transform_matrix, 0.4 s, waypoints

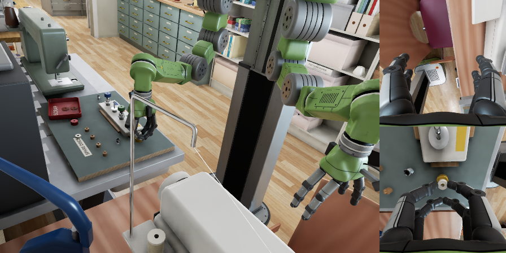R 468 -70 57, 0 0 -100, -100 2 0, 14, tips 18 -15 146, 18 15 146, -18 6 143, -18 -6 143. L 333 527 181, 0 0 -100, 96 -28 0, 126, tips 18 74 147, 18 -74 147, -18 -74 147, -18 74 147. Base. Camera 904 659 625, -58 -63 -52, -78 61 12
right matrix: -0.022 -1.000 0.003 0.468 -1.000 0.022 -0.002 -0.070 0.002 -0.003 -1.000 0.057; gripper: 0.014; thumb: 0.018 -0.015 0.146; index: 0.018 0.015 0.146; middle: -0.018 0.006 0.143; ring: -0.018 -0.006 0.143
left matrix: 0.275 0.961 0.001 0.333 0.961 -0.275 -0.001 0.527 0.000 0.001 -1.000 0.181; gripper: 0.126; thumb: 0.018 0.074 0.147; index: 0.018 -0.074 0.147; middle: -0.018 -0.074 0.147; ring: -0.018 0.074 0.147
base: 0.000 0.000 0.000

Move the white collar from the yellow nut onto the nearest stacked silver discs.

right matrix: -0.014 -1.000 0.001 0.469 -1.000 0.014 -0.002 -0.091 0.002 -0.001 -1.000 0.107; gripper: 0.000; thumb: 0.018 -0.002 0.141; index: 0.018 -0.001 0.139; middle: -0.018 -0.001 0.139; ring: -0.018 0.001 0.139
left matrix: 0.289 0.957 -0.005 0.332 0.957 -0.289 -0.003 0.526 -0.005 -0.003 -1.000 0.181
